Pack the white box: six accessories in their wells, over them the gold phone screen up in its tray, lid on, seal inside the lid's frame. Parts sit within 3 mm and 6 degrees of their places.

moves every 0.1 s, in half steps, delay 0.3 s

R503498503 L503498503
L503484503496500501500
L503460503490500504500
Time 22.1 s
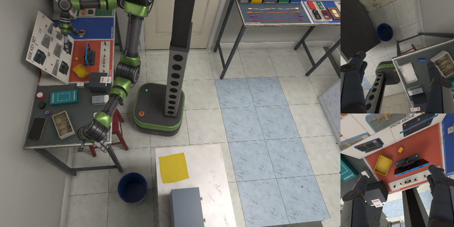C563 R357782523500600500521500598126t500425646i512574647m488574647e443729567 L415782350498600499406499533126t500575645i512426647m488426647e460730427

L503442506471500513500
L504434507450500524500
L506446511430500533500
L507462513420500537500
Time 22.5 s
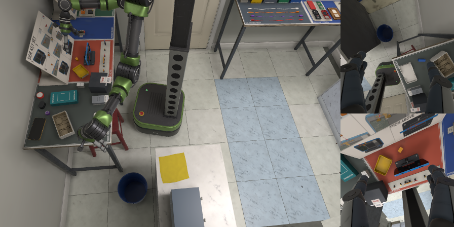C563 R357782523500600500521500598126t500425646i512574647m488574647e443729567 L415779350497600496406499533126t500575645i512426647m488426647e460730428

L507480513424500535500
L507498510436500530500
L506506506454498522500
L504508501472498512500
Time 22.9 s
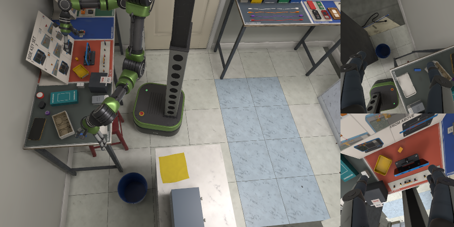C563 R357782523500600500521500598126t500425646i512574647m488574647e443729567 L415771351479589459407494535126t500575645i512426647m488426647e468739448

hold
hold
L503498503
hold
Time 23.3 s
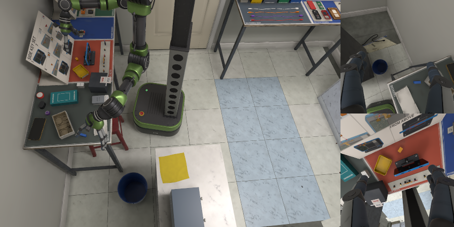C563 R357782523500600500521500598126t500425646i512574647m488574647e443729567 L415772351472577443407493536126t500575645i512426647m488426647e471742458

hold
B500501504
B499504513
B498508527
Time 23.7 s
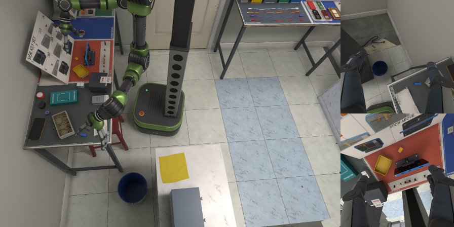C563 R357782523500600500521500598126t500425646i512574647m488574647e443729567 L415772351472577442407493536126t500575645i512426647m488426647e471742459

R503498497 B497512540
B496516552
B494519562
B494521571
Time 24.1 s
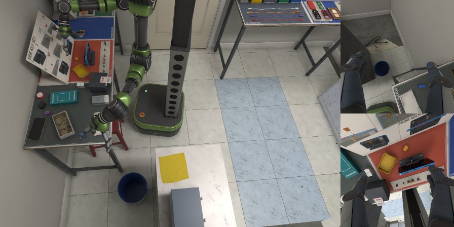C563 R357782514500600499516501599126t500425646i512574647m488574647e442729564 L424771345475576440405493531126t500575645i512426647m488426647e474742456

B493523577
B493524580
B492524580
B493523578
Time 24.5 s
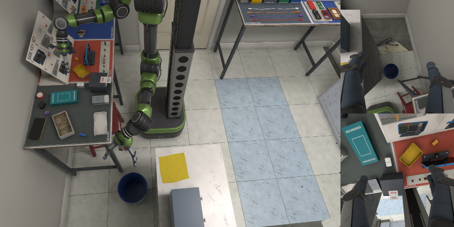C563 R365782474500600500495500600126t500425646i512574647m488574647e436729539 L466772322488577437401493510126t500575645i512426647m488426647e492742442

B494521573
B495519566
B495517556
B496514545
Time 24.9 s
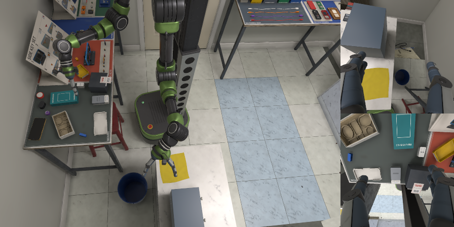C563 R381782435500600500473500596126t500425646i512574647m488574647e437729515 L513772310502577436401493488126t500575645i512426647m488426647e512742432

B497510533
B499505519
B500502509
B503502511
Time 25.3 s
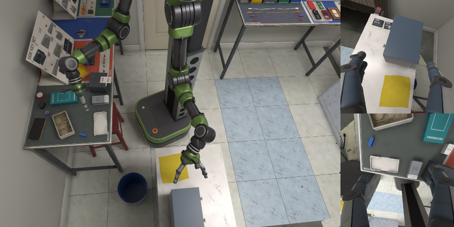C563 R396782413500600500460500592126t500425646i512574647m488574647e440729500 L544772307511577437403493475126t500575645i512426647m488426647e526742428

B506504523
B510507538
B513510551
B515512561
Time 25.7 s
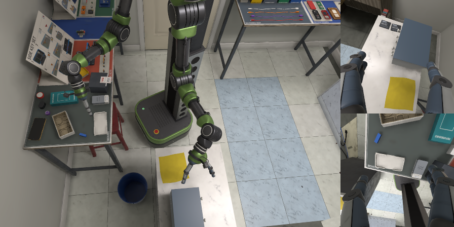C563 R398782410500600499458500591126t500425646i512574647m488574647e440729498 L549771308513576437404493472126t500575645i512426647m488426647e528742428

B517514569
B518515576
B519516580
B519515580
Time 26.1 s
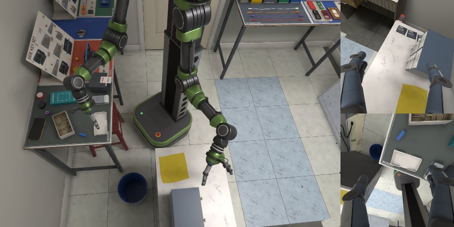C563 R410782386500600500444500583126t500425646i512574647m488574647e439729482 L575772308522577440410493458126t500575645i512426647m488426647e535742425

B518515577
B517514573
B516513566
B514511556
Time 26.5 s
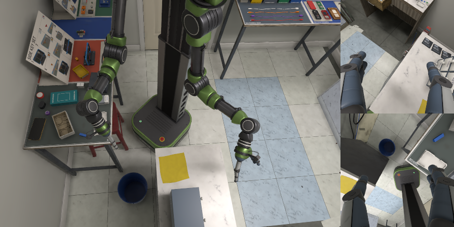C563 R438782354500600500425500567126t500425646i512574647m488574647e443729451 L617772320536577447423493437126t500575645i512426647m488426647e551742422

B511508544
B507506532
B504503518
hold
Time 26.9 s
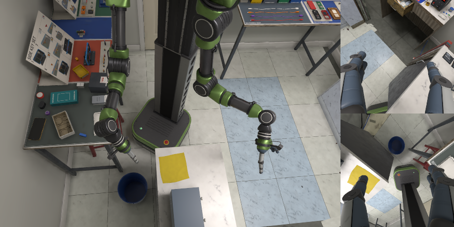C563 R459782338500600500416500555126t500425646i512574647m488574647e448729436 L641772331544577453433493426126t500575645i512426647m488426647e559742422

hold
hold
hold
hold
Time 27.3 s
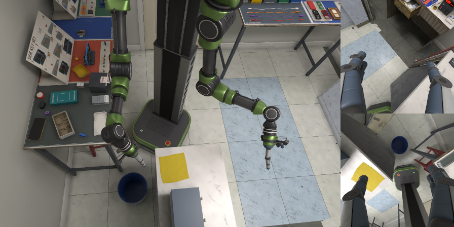C563 R466782334500600500414500551126t500425646i512574647m488574647e451729430 L648772336546577455437493423126t500575645i512426647m488426647e562742423

hold
hold
hold
hold
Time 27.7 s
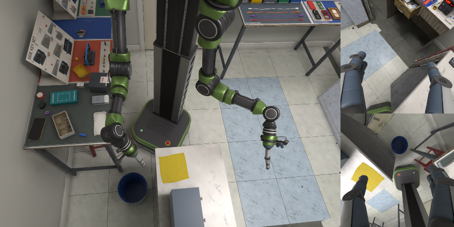C563 R466782334500600500414500551126t500425646i512574647m488574647e451729430 L647772335546577455437493423126t500575645i512426647m488426647e562742423

hold
hold
Re500508497 Le503510497
R500496503e501516496 L501496501e504518496
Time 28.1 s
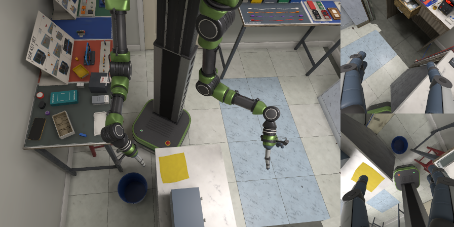C563 R465782334500600500414500551126t500425646i512574647m488574647e451729430 L647772335546577455437493423126t500575645i512426647m488426647e562742423

R500496503e501526496 L500496503e506526497
Re500530494 Le507532496
Re500534494 Le507538496
Re500540492 Le508542494
Re500544492 Le510548493
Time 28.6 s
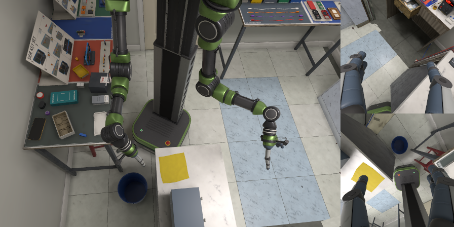C563 R466782334500600500414500551126t500425646i512574647m488574647e451732430 L648772335546577455437493423126t500575645i512426647m488426647e563745422

Re500548489 Le511552491
Re500550489 L499496501e515554490
Re500550486 Le517556488
Re500550486 Le517556488
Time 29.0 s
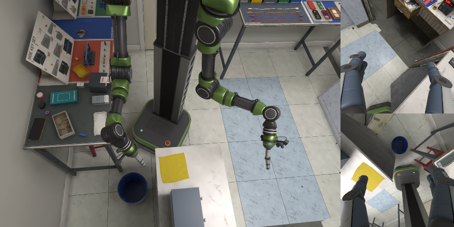C563 R466781334500600499414500551126t500425646i512574647m488574647e451738429 L647772335546577455437493423126t500575645i512426647m488426647e564752422

Re501550484 Le518556487
Re500550483 Le518556487
Re501548482 Le521556487
Re500548480 L500498503e522554485
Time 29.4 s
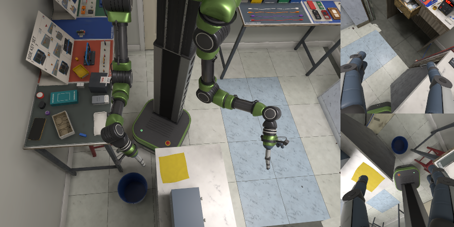C563 R466781334500600499414500551126t500425646i512574647m488574647e451746427 L647772335546577455437493423126t500575645i512426647m488426647e566760420

Re500546480 Le524554484
Re500544480 Le524550484
Re501540482 Le522546485
Re500534483 Le520540485
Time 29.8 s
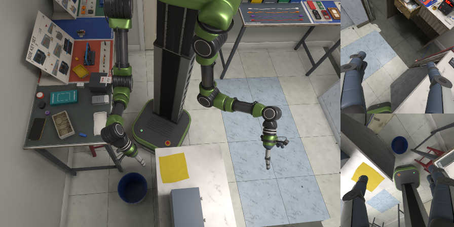C563 R466781334500600499414500551126t500425646i512574647m488574647e451754425 L647772335546577455437493423126t500575645i512426647m488426647e569768418

Re500528486 Le517534488
R499500504e501522487 Le515528490
R499500501e500518489 L499500504
hold
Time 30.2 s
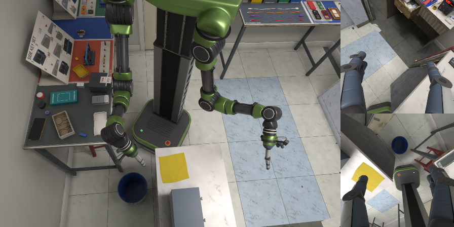C563 R466781334500600499414500551126t500425646i512574647m488574647e450760423 L647772335546577455437493423126t500575645i512426647m488426647e572775416

hold
hold
R499500504
hold
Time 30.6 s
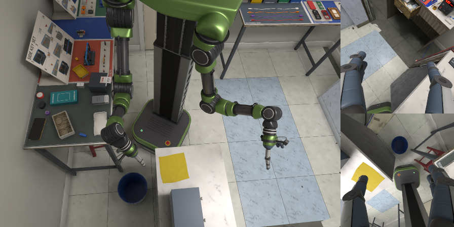C563 R466781334500600499414500551126t500425646i512574647m488574647e450762422 L647772335546577455437493423126t500575645i512426647m488426647e573778415

hold
R492496509482490499500t500507500i500493500m500493500
R482494516462478499500t500512500i500488500m500488500
R469494526438464501500i500489500m500489500
R460496536421452507500t500511499i500490499m500490499
R451498542413444516500t500511500i500489500m500489500
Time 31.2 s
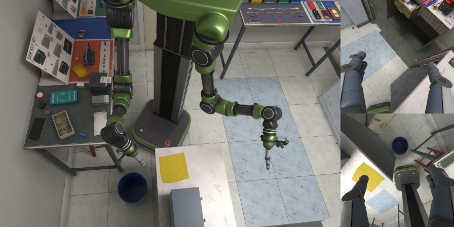C563 R465781334500600496413502549124t500428646i512570647m488570647e450763422 L648772335546577455437493423126t500575645i512426647m488426647e573778415

R447498543410440527500t500511500i500489500m500489500
R443500545413440541500t500501500i500499500m500499500
R440502545419440553500t500510500i500493500m500493500
R436504547428440567500t500503500i500497500m500497500
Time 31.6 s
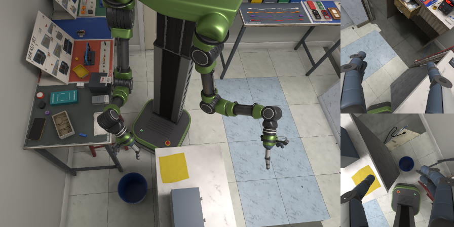C563 R458781339502588453402512519092t500445646i512554647m488554647e447775444 L647772336546577455437493423126t500575645i512426647m488426647e573778415

R432504548439442578500t500504500
R426506551455446590500t500505500i500496500m500496500
R425506552468448597500t500518499i500486500m500486500
R423508551484452604500t500504500i500497500m500497500
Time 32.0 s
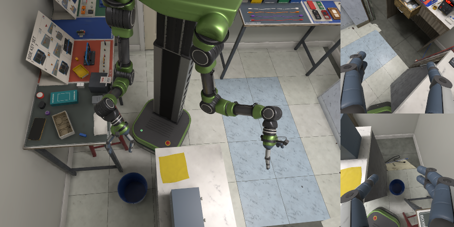C563 R449781344498563422402482488083t500450646i512550647m488550647e447780462 L647772335546577455437493423126t500575645i512426647m488426647e574778415

R422508550495454606500t500496500i500501500m500501500
R422510550504458609500
R420510551512460609500
R420512551518462609500
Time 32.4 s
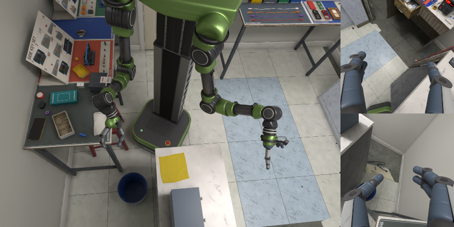C563 R438782351492549413425440473066t500460646i512542647m488542647e448782469 L647772335546577455437493423126t500575645i512426647m488426647e574778415

R420512551521462609500
R419514550526462608500
R420516551529462608500
R420518548535462605500
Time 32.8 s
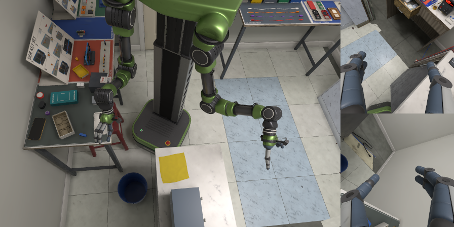C563 R425784359482547413483412456078t500451646i512547647m488547647e449782474 L647772335546577455437493423126t500575645i512426647m488426647e573778415

R420520548543462602500
R422522547551458597500
R422524547561456589500
R425526544569452578500
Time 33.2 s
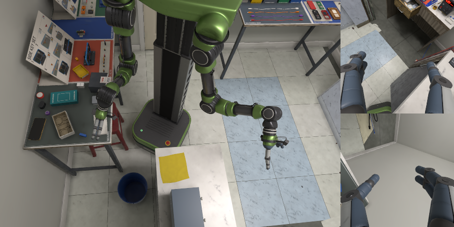C563 R414786365475548416533423446078t500451646i512547647m488547647e450782478 L647772335546577455437493423126t500575645i512426647m488426647e573778415

R424528541579450565500
R429532537587446548500
R431534534593444531500
R436538532596440515500
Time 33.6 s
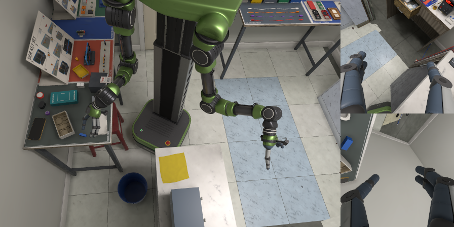C563 R403790372470561427574466441078t500451646i512547647m488547647e451782481 L647772335546577455437493423126t500575645i512426647m488426647e574778415

R438542530598440499500
R443554528596438484500
R445566525590442473500
R458578521570454473500
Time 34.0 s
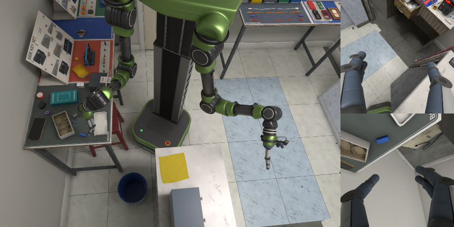C563 R393796378476585454592504460079t500451646i512547647m488547647e449782474 L647772335546577455437493423126t500575645i512426647m488426647e574778415

R469580515549468478500
R485564510527482487500
R493544507
R499524504
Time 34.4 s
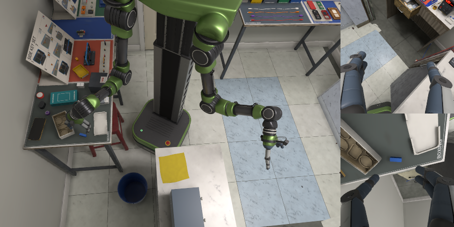C563 R385809382497600495600503492079t500451646i512547647m488547647e440779458 L647772335546577455437493423126t500575645i512426647m488426647e574778415

hold
hold
L499498501
hold
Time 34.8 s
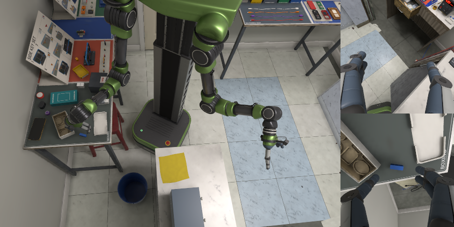C563 R385814383500600500600500496079t500451646i512547647m488547647e439779457 L648772335546577455437493423126t500575645i512426647m488426647e574778415

hold
hold
hold
R499498504
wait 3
R497526506t500503500i500496500m500496500
R497554506t500511500i500489500m500489500
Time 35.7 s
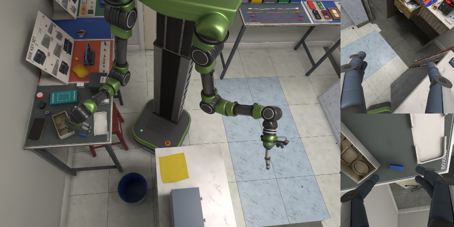C563 R385814383500600500600500496079t500451646i512547647m488547647e440779457 L647772335546577455437493423126t500575645i512426647m488426647e574778415

R496576507i500489500m500489500
R497578506t500511500i500488500m500488500
R497562506t500504499i500497499m500497499
R499544504t500515497i500488498m500488498
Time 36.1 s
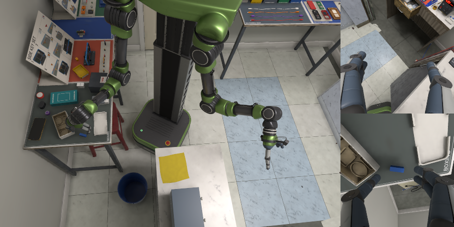C563 R384819383500600500600500496067t500457646i512541647m488541647e440779458 L647772335546577455437493423126t500575645i512426647m488426647e574778415

Rt500503500i500498500m500498500
R500512503t500514497i500489498m500489498
Rt500496501i500502501m500502501
hold
